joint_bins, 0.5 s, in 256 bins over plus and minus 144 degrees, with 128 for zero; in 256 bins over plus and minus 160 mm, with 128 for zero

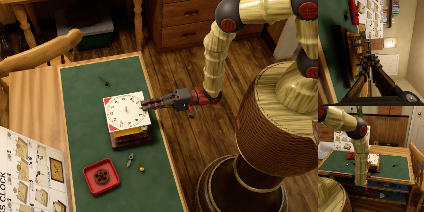R joints 22 26 86 74 -37 -96 87, 574 -45 109, 97 24 2, -2 -1 100, 2. Torso joints 389. Base. Camera 556 718 1220, -3 -57 -82, -100 1 3

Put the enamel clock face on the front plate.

128 128 128 128 128 128 128 29 128 128 128 128
